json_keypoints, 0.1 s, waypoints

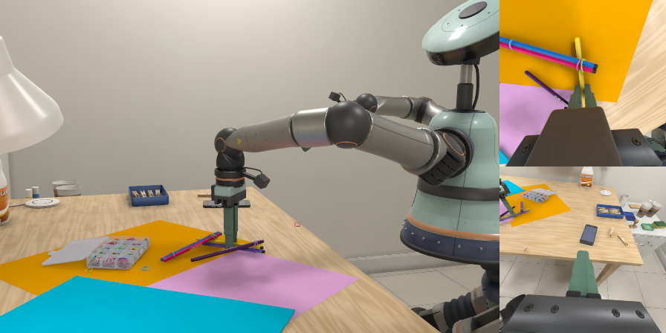R 489 -46 172, 59 60 -54, 71 -70 -1, 0. L 439 458 18, 0 -1 -100, 8 -100 1, 7. Camera -229 1531 417, 49 -85 -17, -87 -50 0
{"right": {"points": [418.6, -117.8, 236.8, 481.9, -38.6, 171.9, 496.1, -52.6, 171.7]}, "left": {"points": [439.9, 459.9, 137.6, 440.5, 445.1, 17.8, 438.2, 471.8, 17.5]}}

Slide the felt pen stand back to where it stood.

{"right": {"points": [418.7, -116.8, 237.0, 481.9, -37.5, 172.0, 496.4, -51.8, 171.9]}, "left": {"points": [429.2, 472.2, 139.0, 428.0, 459.1, 19.1, 426.2, 483.2, 18.9]}}
